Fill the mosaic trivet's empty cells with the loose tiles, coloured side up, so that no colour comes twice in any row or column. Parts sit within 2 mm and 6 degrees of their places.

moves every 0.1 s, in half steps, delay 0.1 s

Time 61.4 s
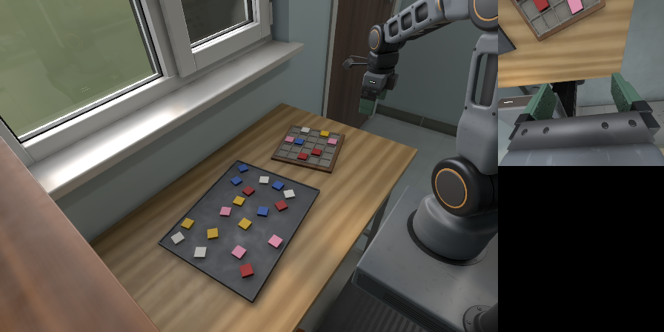C542 R576620443501600500555499584078e593529371

R418536441500466500460
R416538439500464500463
R414540438498464502500
R414540438498464502500
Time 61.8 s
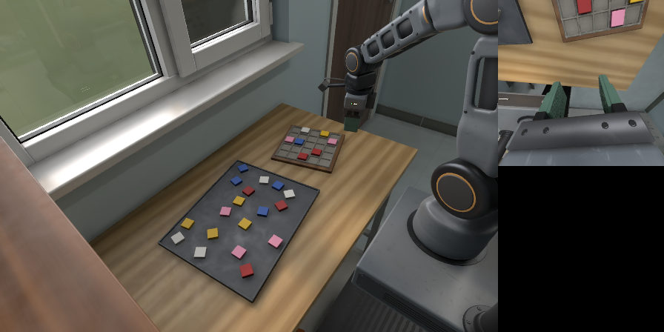C542 R558629430500600500532500595043e589529368

R414538440498464500500
R414538440500464500500
R414540440500464502500
R414540438500464502500
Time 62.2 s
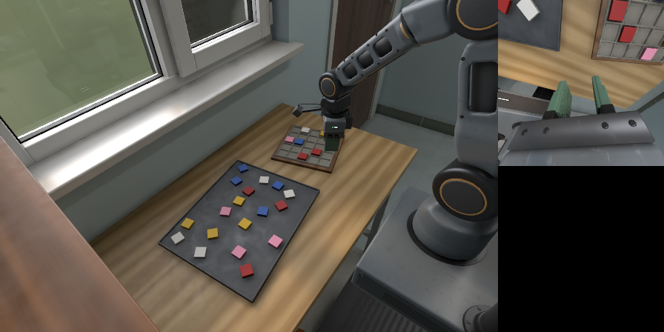C542 R542636419501600501510499600037e582530369

R414540440498464500500
R412542440498464500500
R412544442498464502500
R418546443500466502500
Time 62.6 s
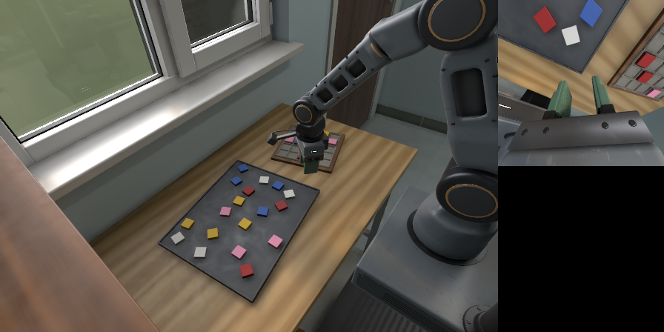C542 R524644406501600500484500599037e571534370

R424548449500468502500
R435548456500470502500
R450544467498476502500
R464540476498480500500
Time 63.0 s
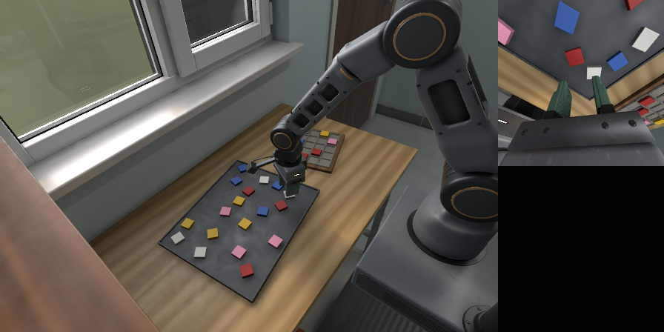C542 R510655396500600500462500592037e559540371

R481534485500488500500
R490524495500494502500
R498512498
R500504500500498500500
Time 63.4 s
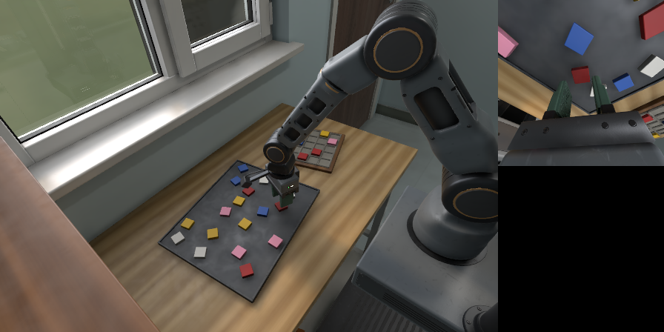C542 R508659395500600500458500591037e554543371

hold
R500500500500500500500
R500502502
R496514500
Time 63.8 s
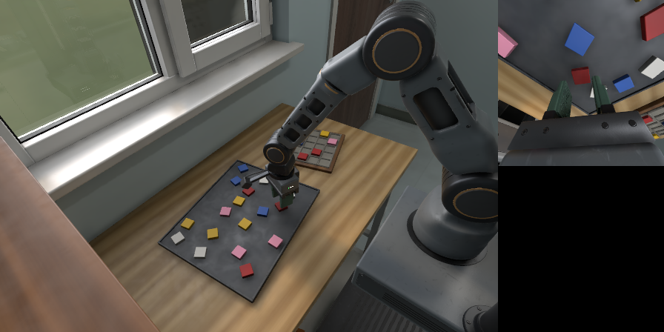C542 R508660395500600500457500590037e554543371

R494526498
R494530498
R498524500
R498516500
